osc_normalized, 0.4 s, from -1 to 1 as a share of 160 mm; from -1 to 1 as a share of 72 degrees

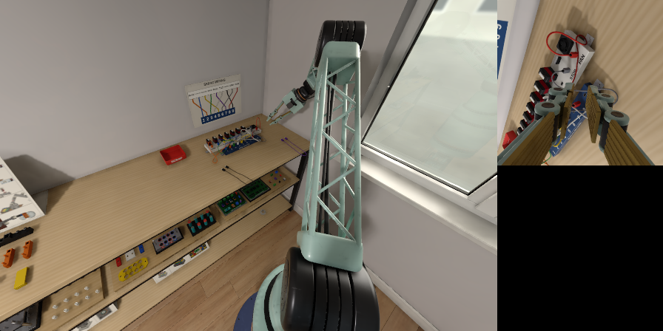R 841 -629 152, 54 36 -76, -70 -31 -64, 20. Base. Camera 46 160 752, 59 -44 -68, -60 -80 0

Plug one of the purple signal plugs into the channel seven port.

[-0.263, -0.098, -0.020, 0.395, -0.010, -0.432, 0.77, 0.000, 0.000, 0.000]
